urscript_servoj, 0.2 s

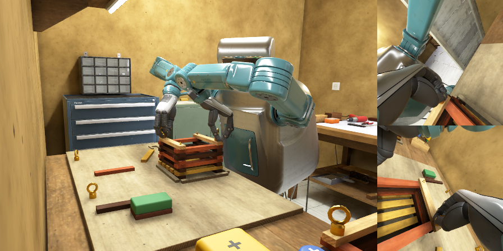R joints 138 23 -102 114 83 -59 62, 505 13 140, 0 1 -100, 82 58 0, 0, tips 19 44 122, 20 49 122, 4 61 126. L joints 131 31 -96 110 143 -108 -118, 376 158 142, 0 0 -100, 94 -34 0, 0, tips 16 -41 122, 21 -51 124, 5 -55 124. Torso joints 133. Base. Camera 878 891 338, -46 -87 -18, -89 46 1
servoj([2.4133, 0.4099, -1.7777, 1.9879, 1.4560, -1.0222, 1.0832]) # right
rq_move(255) # right
set_thumb([0.019, 0.044, 0.122]) # right
set_index([0.020, 0.049, 0.122]) # right
set_middle([0.004, 0.061, 0.126]) # right
servoj([2.2830, 0.5463, -1.6825, 1.9129, 2.4927, -1.8859, -2.0580]) # left
rq_move(255) # left
set_thumb([0.016, -0.041, 0.122]) # left
set_index([0.021, -0.051, 0.124]) # left
set_middle([0.005, -0.055, 0.124]) # left
set_torso([0.133])
set_base([0.000, 0.000, 0.0000])

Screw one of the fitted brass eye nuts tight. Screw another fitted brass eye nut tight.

servoj([2.4392, 0.3782, -1.7907, 1.9997, 1.4147, -1.0874, 1.2511]) # right
set_thumb([0.016, 0.047, 0.120]) # right
set_index([0.020, 0.051, 0.123]) # right
set_middle([0.004, 0.056, 0.124]) # right
servoj([2.2696, 0.5093, -1.6574, 1.9271, 2.4615, -1.9180, -2.1194]) # left
set_thumb([0.011, -0.043, 0.121]) # left
set_index([0.020, -0.048, 0.122]) # left
set_middle([0.005, -0.053, 0.123]) # left
set_base([0.000, 0.000, 0.0002])
